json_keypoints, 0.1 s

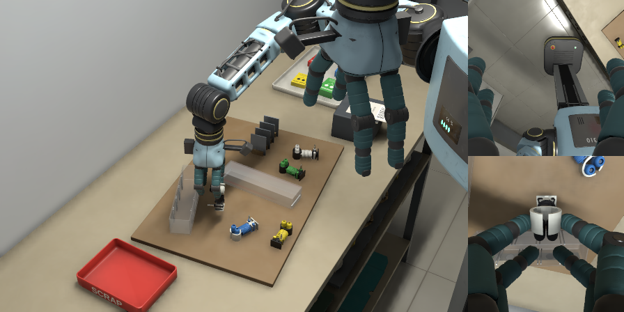R 469 -348 105, 0 -1 -100, 42 91 0, 24, tips 19 -20 131, 19 20 131, -19 15 130, -19 -16 130. L 462 197 634, 0 0 -100, 0 -100 0, 112, tips 19 66 131, 19 -66 131, -19 -66 131, -19 66 131. Base. Camera 766 705 1040, -25 -75 -61, -95 32 0
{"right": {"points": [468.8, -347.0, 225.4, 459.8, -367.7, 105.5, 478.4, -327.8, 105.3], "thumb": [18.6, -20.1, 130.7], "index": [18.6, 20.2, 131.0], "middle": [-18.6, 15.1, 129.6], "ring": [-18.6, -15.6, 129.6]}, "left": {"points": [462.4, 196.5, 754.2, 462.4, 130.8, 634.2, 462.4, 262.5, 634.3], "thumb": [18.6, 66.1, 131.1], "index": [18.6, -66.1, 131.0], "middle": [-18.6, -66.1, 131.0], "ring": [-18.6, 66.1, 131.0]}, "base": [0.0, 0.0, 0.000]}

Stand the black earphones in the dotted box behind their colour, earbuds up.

{"right": {"points": [491.3, -355.3, 250.8, 484.9, -369.4, 130.9, 497.4, -342.6, 130.7], "thumb": [18.6, -16.9, 130.0], "index": [18.6, 14.6, 129.2], "middle": [-18.6, 14.8, 129.5], "ring": [-18.6, -15.2, 129.5]}, "left": {"points": [462.3, 196.6, 754.3, 462.3, 130.8, 634.3, 462.3, 262.5, 634.4]}, "base": [0.2, -0.1, 0.000]}
